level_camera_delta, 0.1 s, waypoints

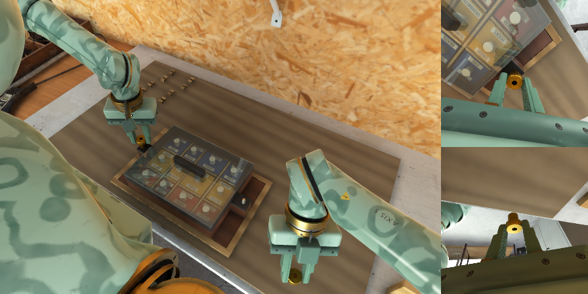R 139 541 135, -1 90 -43, 100 0 -4, 27. L -207 540 467, -1 100 0, -100 -1 -1, 27. Base. Camera 639, 0 78 63, 100 0 0

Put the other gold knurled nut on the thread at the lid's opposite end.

R492481515499500501492 L500501500500500500492 B500500500
